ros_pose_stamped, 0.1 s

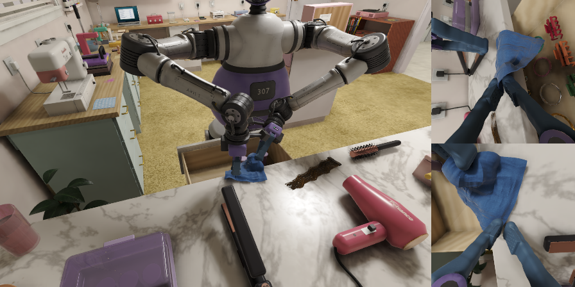R 514 -227 219, 0 0 -100, 97 -25 0, 3. L 463 -131 204, 64 -64 -43, -62 -10 -77, 1. Camera 971 -383 694, -78 16 -61, 23 97 -3
right_pose: {position: {x: 0.5136, y: -0.2273, z: 0.2192}, orientation: {x: -0.791, y: -0.612, z: -0.003, w: 0.001}}
right_gripper: {position: 0.0033}
left_pose: {position: {x: 0.4634, y: -0.1314, z: 0.2038}, orientation: {x: -0.520, y: 0.668, z: -0.528, w: 0.066}}
left_gripper: {position: 0.0014}

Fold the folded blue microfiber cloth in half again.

right_pose: {position: {x: 0.5069, y: -0.2248, z: 0.2052}, orientation: {x: -0.803, y: -0.595, z: -0.002, w: 0.002}}
right_gripper: {position: 0.0066}
left_pose: {position: {x: 0.4636, y: -0.1314, z: 0.2038}, orientation: {x: -0.520, y: 0.668, z: -0.528, w: 0.066}}
left_gripper: {position: 0.0026}
